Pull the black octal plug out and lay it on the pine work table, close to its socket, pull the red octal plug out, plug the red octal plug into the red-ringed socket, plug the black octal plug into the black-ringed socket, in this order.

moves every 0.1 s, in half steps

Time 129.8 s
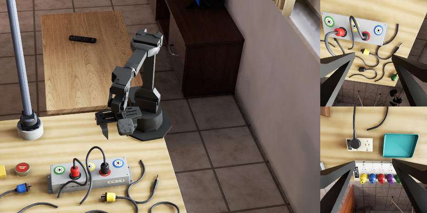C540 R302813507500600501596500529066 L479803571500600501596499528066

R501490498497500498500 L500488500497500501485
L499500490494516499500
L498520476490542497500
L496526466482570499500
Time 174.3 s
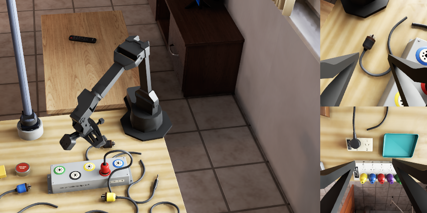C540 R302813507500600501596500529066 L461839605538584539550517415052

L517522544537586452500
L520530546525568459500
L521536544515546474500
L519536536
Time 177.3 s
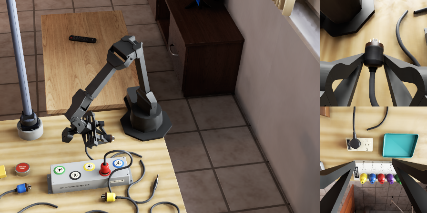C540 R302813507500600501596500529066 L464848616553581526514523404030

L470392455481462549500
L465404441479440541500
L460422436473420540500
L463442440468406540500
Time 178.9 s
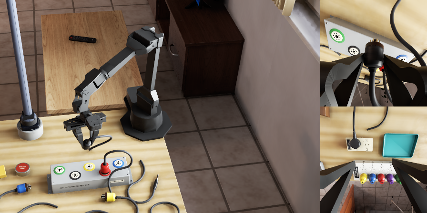C540 R302813507500600501596500529066 L450829585513594469585506552030

L483478449466398471500
L485480450470396467500
L485482453477394464500
L484488454483392461500
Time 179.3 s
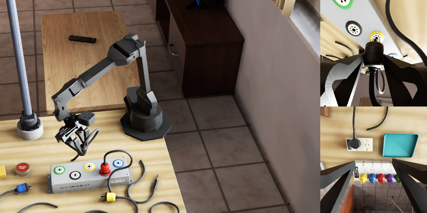C540 R302813507500600501596500529066 L448827577547584473544504590030

L481492457488394461500
L480500454494396462500
L477512452498406467500
L477532452501432478500
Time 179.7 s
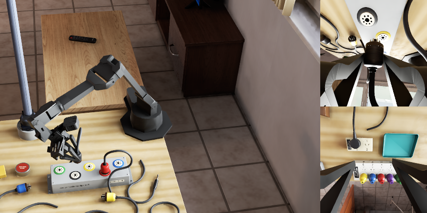C540 R302813507500600501596500529066 L444829571570572503491504600030

L481548457501460487500
L489546471
L495532484499492497500
L499514493
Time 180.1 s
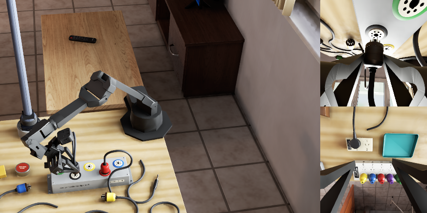C540 R302813507500600501596500529066 L443836567573568513480503598030

hold
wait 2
L495492497495498504500
L491494500496498507500
L489496499
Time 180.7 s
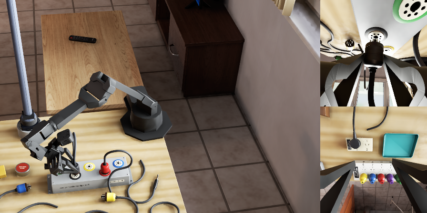C540 R302813507500600501596500529066 L443837567572568513479503598030

L492498498497498505500
L493498496496498502500
L493500496
L495500497495496502500
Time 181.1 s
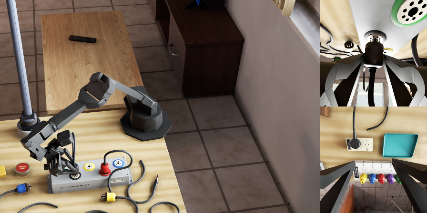C540 R302813507500600501596500529066 L442838567572568514479503598030

L495498497493494501500
L496498495497502501500
L496500491503508502500
L495498493
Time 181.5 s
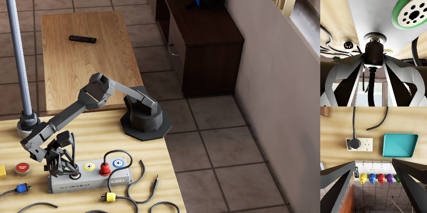C540 R302813507500600501596500529066 L442839567572568514479502598030

L496500495498500503500
L495500497495496502500
hold
hold
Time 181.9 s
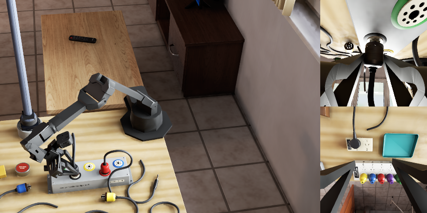C540 R302813507500600501596500529066 L442839567572568514480502598030

L497510498494496506500
L499522497493496508500
L505536491498496508500
L513542485501496507500
